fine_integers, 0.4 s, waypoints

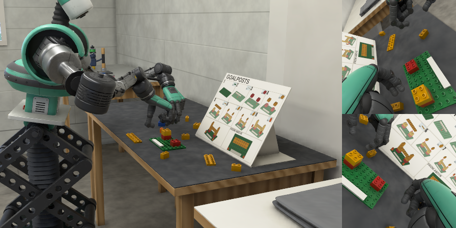R 411 -120 102, 0 -2 -100, 94 34 -1, 28, tips 16 16 107, 16 76 108, 6 44 75, -10 40 66, -22 39 60. L 480 72 85, -1 -1 -100, -34 94 0, 38, tips 15 -20 124, 23 -73 125, 6 -73 125, -10 -42 58, -21 -40 53. Base. Camera 227 -1587 499, 15 96 -23, 99 -15 0
41148,-12035,10179,18045,25601,-235,2847,1624,1629,10682,1623,7587,10789,599,4366,7467,-982,4023,6590,-2152,3931,5955,48045,7218,8497,5360,-30797,75,3803,1542,-1980,12419,2336,-7292,12520,608,-7273,12478,-983,-4214,5759,-2139,-3972,5267,0,0,0

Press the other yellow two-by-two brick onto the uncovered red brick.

37386,-2498,8590,18759,25090,-235,2439,1582,2031,10577,1607,7499,10717,599,4366,7367,-984,4028,6576,-2138,3909,5961,54299,13937,8572,9997,-29637,-139,3832,1549,-1988,12421,2334,-7329,12518,605,-7311,12475,-981,-3895,6326,-2181,-4008,5822,-1,3,0
